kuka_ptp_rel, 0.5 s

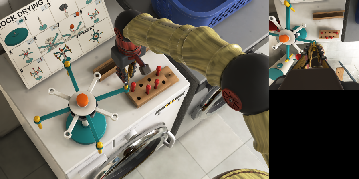R joints 14 9 37 84 0 49 1, 586 -134 317, -1 0 -100, -26 -97 0, 16. Torso joints 411. Base. Camera 253 343 1496, 22 -35 -91, -78 -62 5

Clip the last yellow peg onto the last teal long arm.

PTP_REL {A1 -0.02, A2 0.50, A3 0.45, A4 0.03, A5 0.00, A6 -0.98, A7 0.02}
GRIP(11.9)
